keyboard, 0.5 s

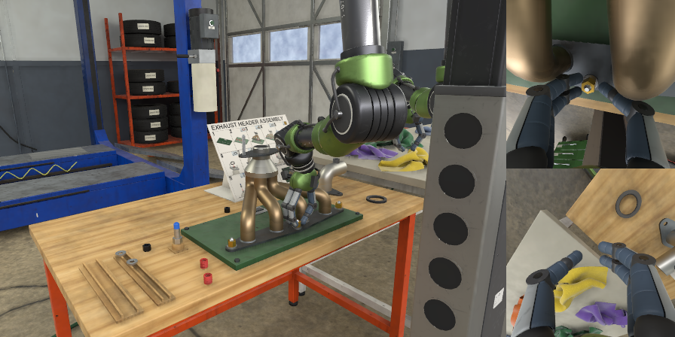R 546 271 1314, 0 100 1, -100 0 3, 23, tips 0 -21 145, 12 19 146, -12 20 147. L 120 405 977, -16 98 -13, 78 20 59, 23, tips 0 21 145, 12 -19 147, -12 -20 147. Base. Camera 453, 0 25 97, 100 1 0

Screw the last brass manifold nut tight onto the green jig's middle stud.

L> s1 q2 x8 thumb 0 -3 1 index 0 5 0 middle 0 6 0
